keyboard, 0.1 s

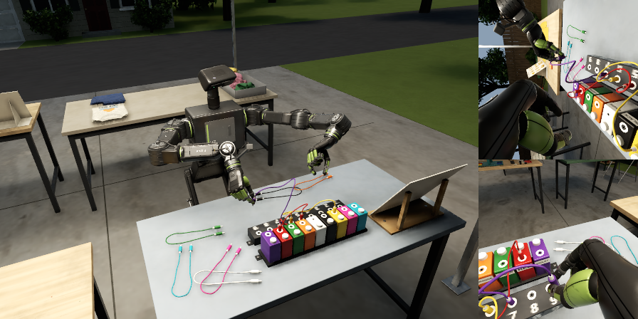R 23 759 1033, 56 82 -15, -27 1 -96, 0, tips 14 37 125, 16 59 126, 7 44 64, -10 42 57, -21 42 52. L 289 668 1077, 1 70 -71, 100 0 2, 13, tips 16 -27 124, 15 -67 125, 6 -43 74, -10 -40 66, -21 -39 59. Base. Camera 935, -2 49 87, 100 4 0

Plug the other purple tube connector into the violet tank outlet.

R> d1 r4 s5 k1 q1 l3 x1 L> x1
